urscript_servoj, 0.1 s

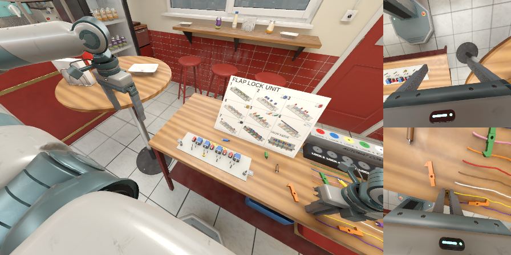R joints 100 63 -121 135 -103 71 64, 415 -316 13, 0 0 -100, 15 -99 0, 14. L joints 13 101 4 134 109 -94 44, 348 449 231, 0 0 -100, 0 100 0, 128. Torso joints 712. Base. Camera 123 38 575, 59 32 -74, 48 -88 0
servoj([1.7375, 1.1062, -2.1046, 2.3576, -1.8025, 1.2445, 1.1173]) # right
rq_move(227) # right
servoj([0.2201, 1.7608, 0.0663, 2.3441, 1.9061, -1.6423, 0.7717]) # left
rq_move(0) # left
set_torso([0.712])
set_base([0.000, 0.000, 0.0000])

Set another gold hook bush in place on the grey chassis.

servoj([1.7471, 1.1086, -2.1002, 2.3626, -1.7918, 1.2513, 1.1164]) # right
rq_move(255) # right
set_base([0.000, 0.000, 0.0002])
